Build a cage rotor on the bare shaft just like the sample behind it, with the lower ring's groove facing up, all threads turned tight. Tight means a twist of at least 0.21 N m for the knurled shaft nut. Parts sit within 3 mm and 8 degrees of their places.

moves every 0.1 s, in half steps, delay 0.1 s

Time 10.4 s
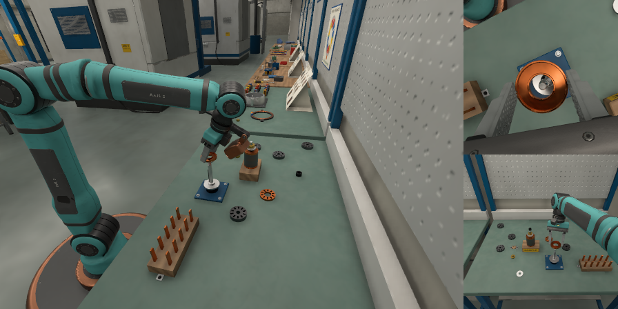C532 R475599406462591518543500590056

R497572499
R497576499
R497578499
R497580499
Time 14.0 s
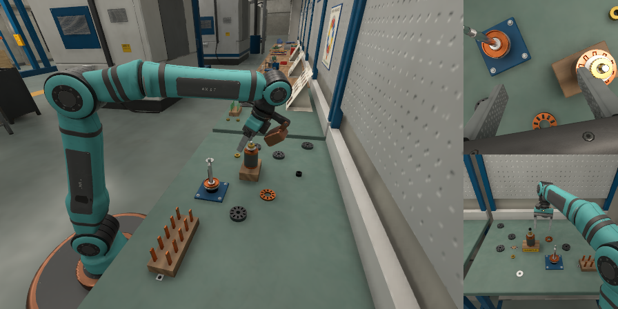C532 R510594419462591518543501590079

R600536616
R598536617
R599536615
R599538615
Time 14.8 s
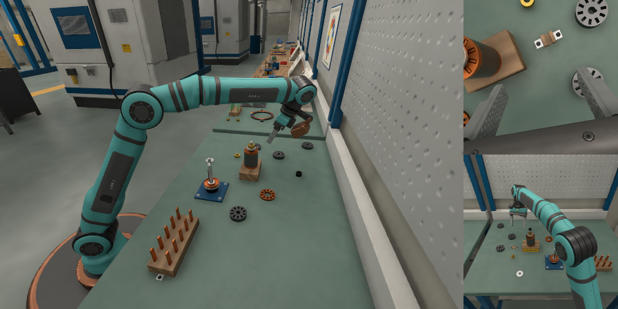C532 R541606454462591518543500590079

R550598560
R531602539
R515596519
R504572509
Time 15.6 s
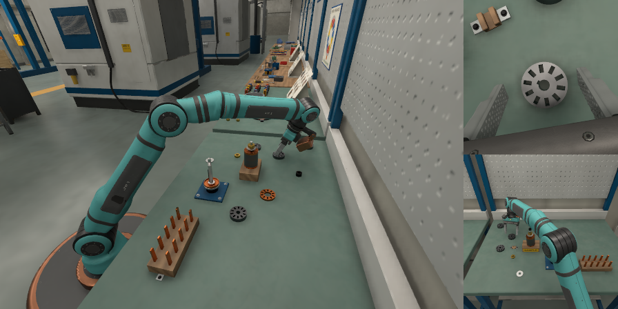C532 R552630467462591518542500591079

R498512501
R498526501
R498538501
R498538501
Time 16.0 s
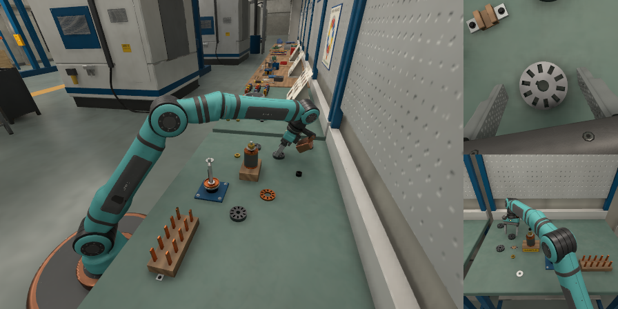C532 R552632467462591518542500591079

R497526499
hold
hold
hold
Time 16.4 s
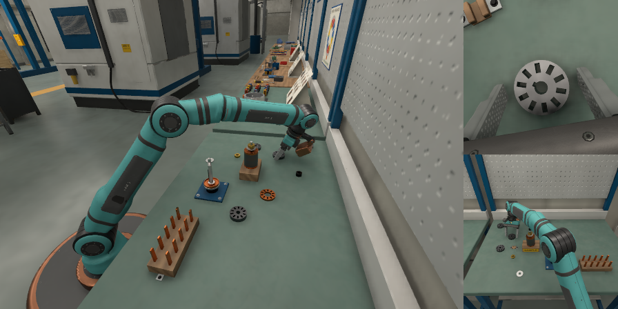C532 R552637467462591518542500591079

hold
R497498499500500500471
hold
hold
hold
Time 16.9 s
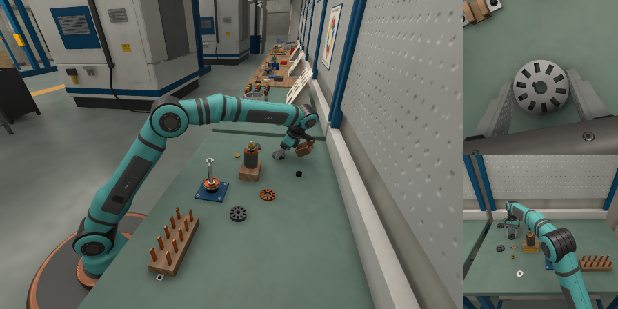C532 R552637467462591518542500591058

R494480496500502500500
R484450490500504500500
R467416476500508500500
R445390459500514500500
R428378444500518500500
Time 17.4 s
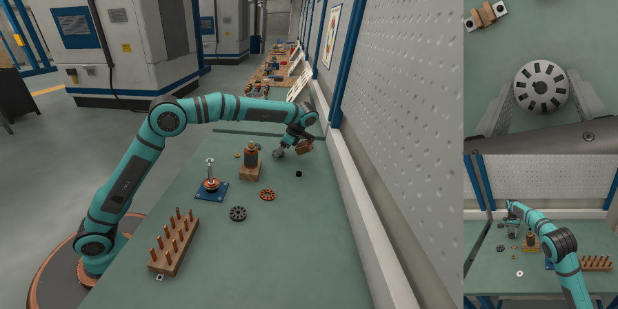C532 R551632466462591519544500590058

R420376435500520500500
R416376434500520500500
R415378433500522500500
R413382431498522501500
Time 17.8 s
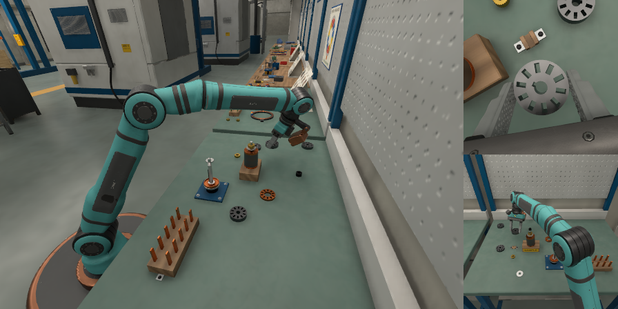C532 R540614457464591523552500585058

R410386428498524501500
R403398424500524500500
R397408420500526500500
R388424413500528500500
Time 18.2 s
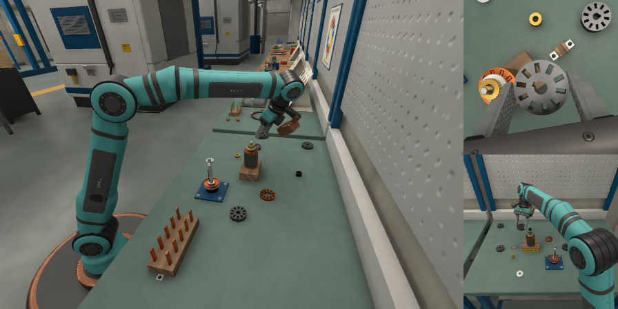C532 R526597446467591526563500578058

R384438410500530500500
R380458404500530500500
R379474404500532500500
R377494403499532501500
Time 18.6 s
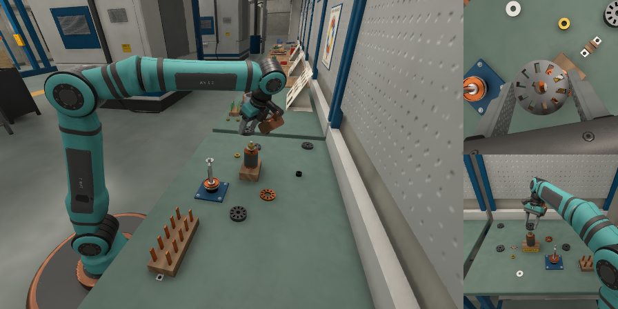C532 R509587432472591532574500567058

R376508403499532502500
R378522403497530500500
R380530406498530499500
R397540419498526499500
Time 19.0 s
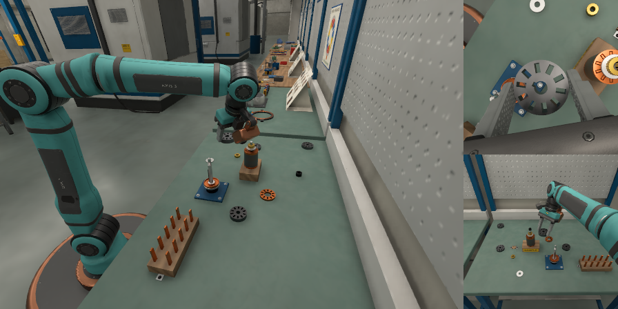C532 R490587417477590536585500553058

R423548440500520500500
R454544463
hold
R492512494
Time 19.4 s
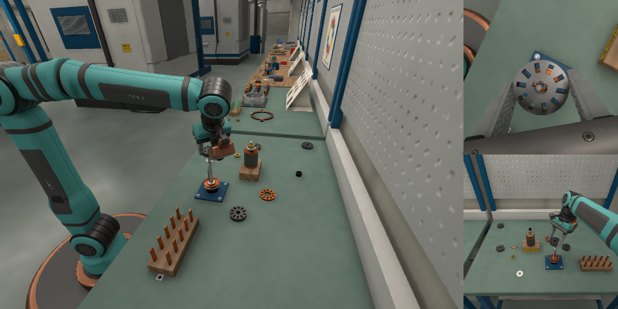C532 R477594407482590539591500542058

R496502498498500499500
hold
hold
R497508501
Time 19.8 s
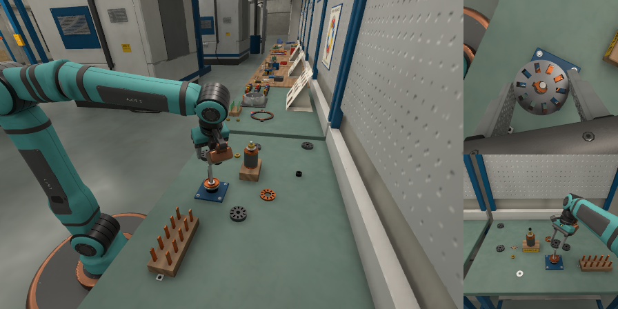C532 R476596406482591538591500542058

R497522501
R497534501
R497540501
R500542500
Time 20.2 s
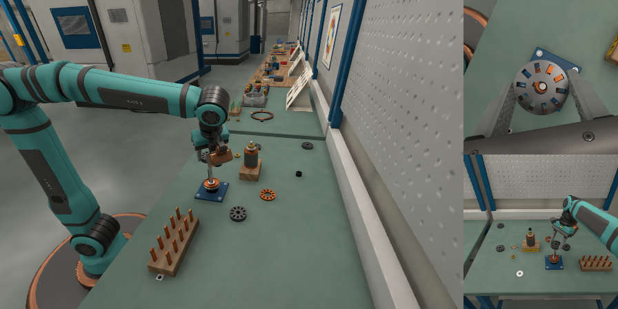C532 R476599406482591538591500542058

R498546499
R498554499
R498562499
R498570499
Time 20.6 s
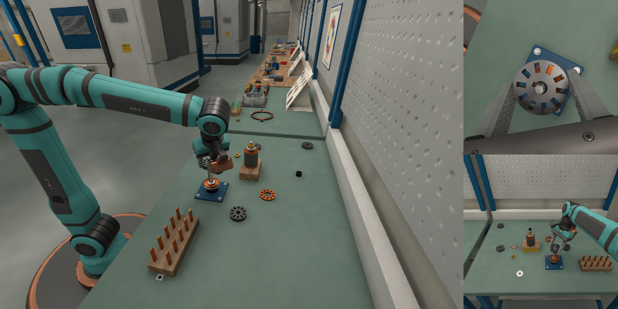C532 R476607406482591538591500542058

R498572499
R496566498
R496556498
R498542499
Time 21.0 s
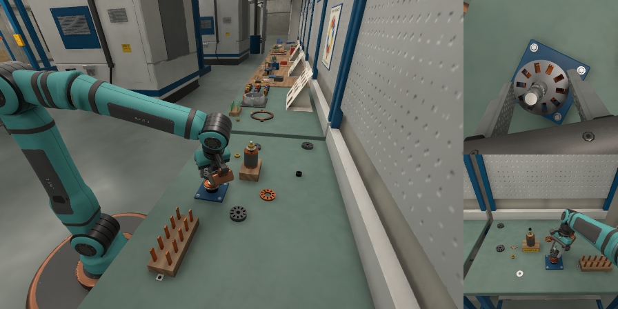C532 R476618406482591538591500542058

R498530499
hold
hold
hold
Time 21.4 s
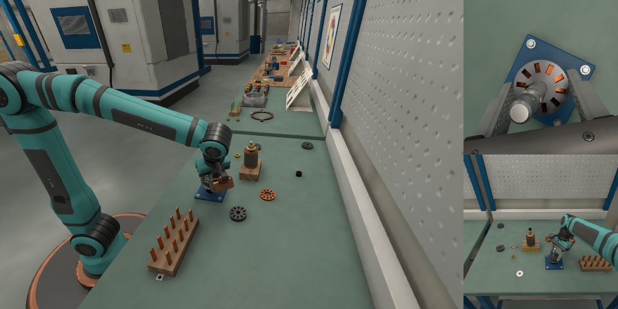C532 R476625406482591538591500542058

hold
R498498499500500500521
hold
hold
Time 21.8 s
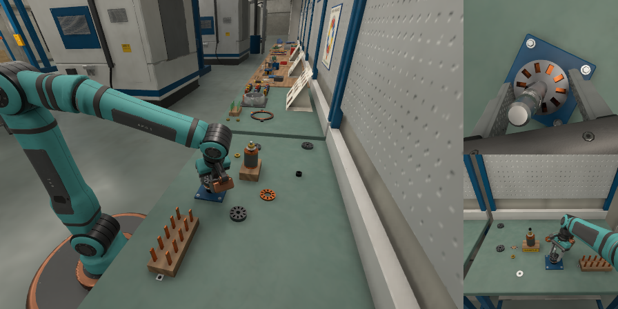C532 R476625406482591538591500542073

hold
R497492501
R497462501
R497422501
R500382504
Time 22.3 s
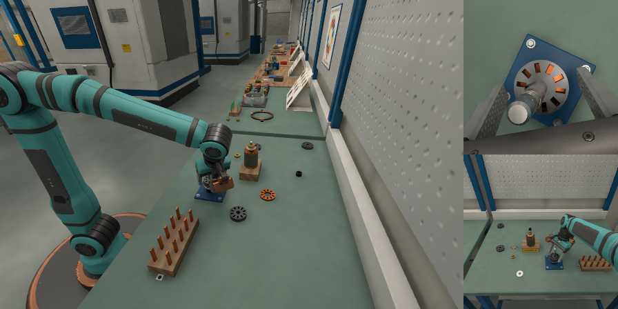C532 R476624406482591538591500542079

R506358511
R520358538
R538372566
R556406598
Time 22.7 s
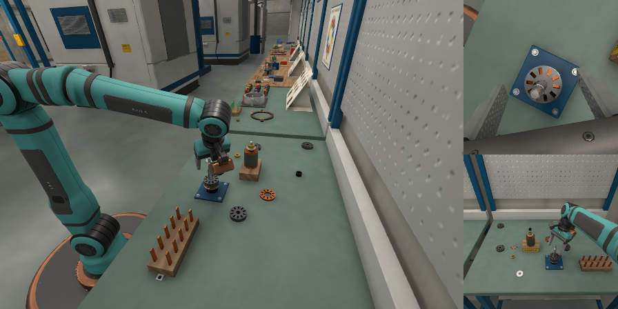C532 R477605408483591538591500541079

R572440621502502501500
R579470635
R583488641
R583500643
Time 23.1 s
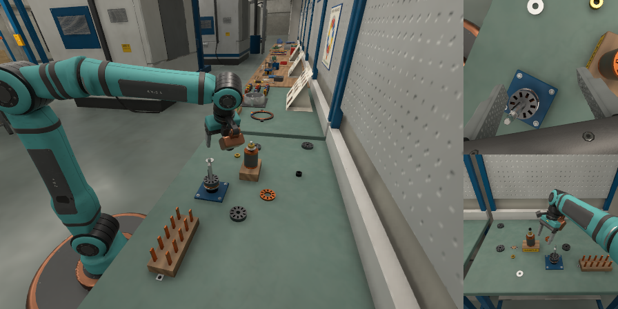C532 R487593424483591538591500541079

R583508642
R583518642503502499500
R584526641
R582534640
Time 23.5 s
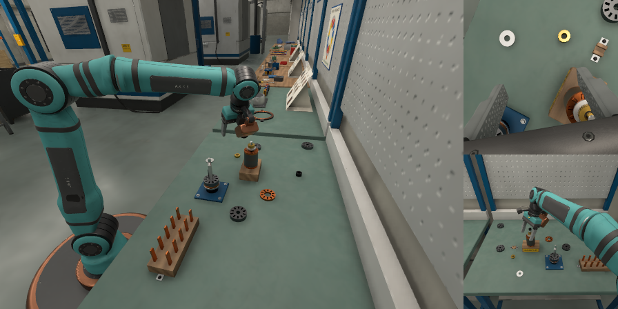C532 R500594446482591538591501541079

R581542639501502498500
R580550636
R577558632
R572574621502502501500
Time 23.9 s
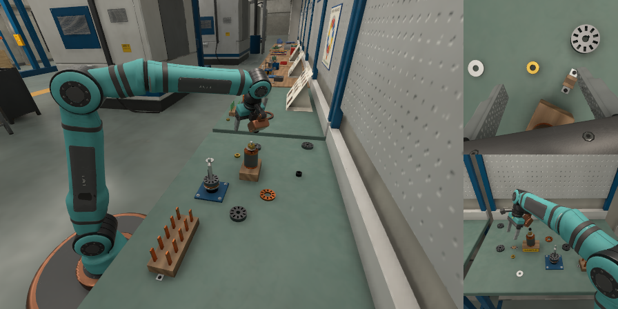C532 R513599467483591538592500540079

R563588606
R547606582
R533616560503502499500
R518612534
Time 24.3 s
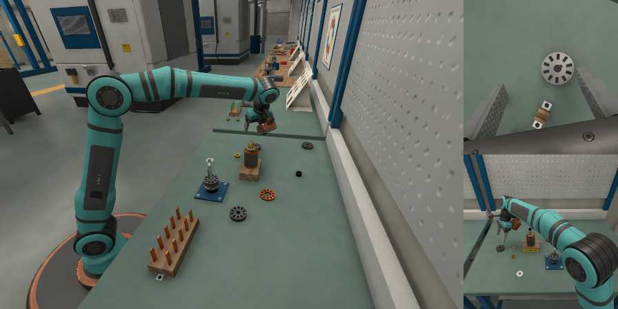C532 R524612484483591538592501540079

R507596518
R501562507
R499532502
R498510499
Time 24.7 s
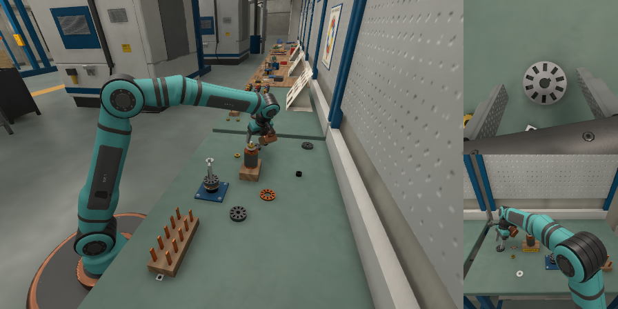C532 R526628489483590539592500539079

hold
hold
hold
R499512502
R499528502
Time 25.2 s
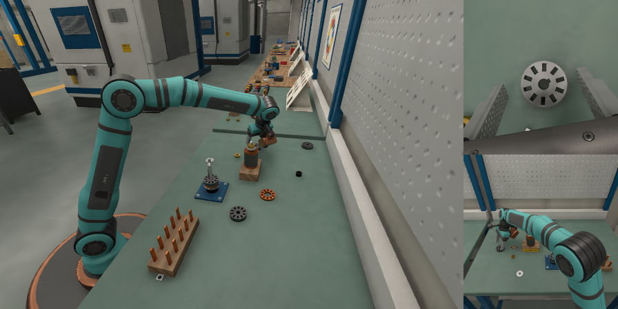C532 R526630489483590539592500539079

R499540502
R497540501
R498526499
hold
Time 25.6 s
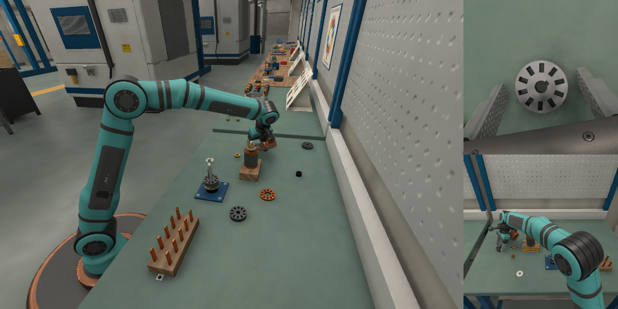C532 R526636489483590539592500539079

R498502499
hold
hold
R498496499500500500471
hold
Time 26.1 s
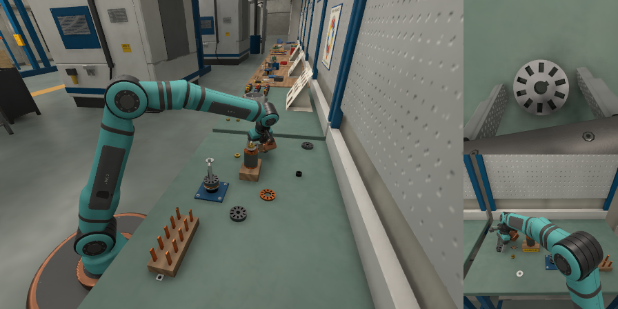C532 R526637489483590539592500539079

hold
hold
R496476498
R495442496500498500500
R485404483500488500500
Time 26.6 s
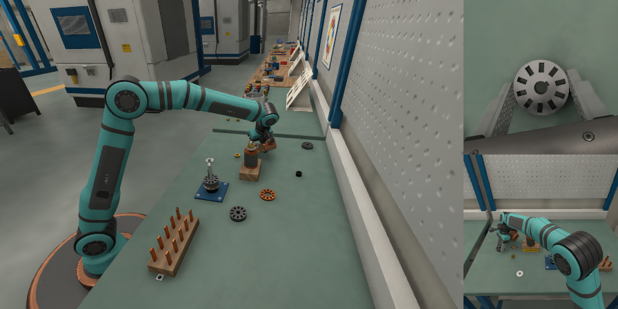C532 R526637489483590539592500539058

R473376460500472500500
R456376431500450500500
R440392402500430500500
R426416383500416500500
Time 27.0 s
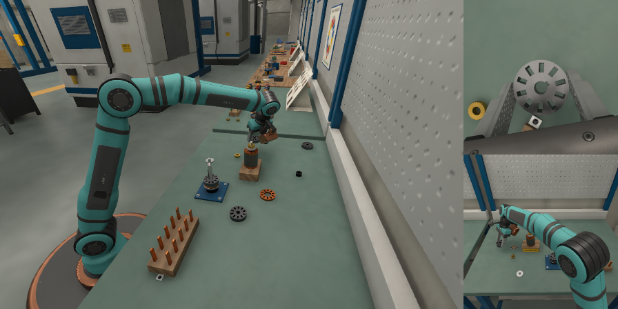C532 R524621485479591537587500549058

R419438368500406500500
R413448362500400500500
R412454359499398501500
R413454359498398501500
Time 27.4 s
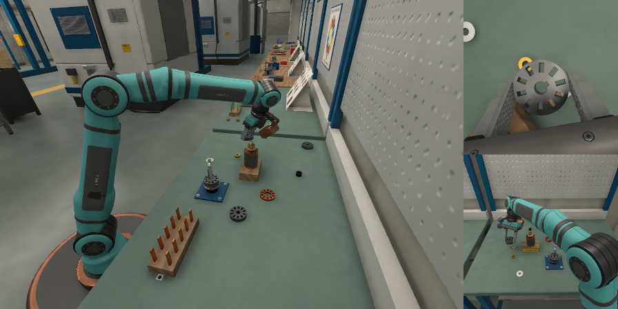C532 R512610466466591524556499583058

R413456358499398503500
R413456358499398503500
R415456357498398502500
R413456358498398500500
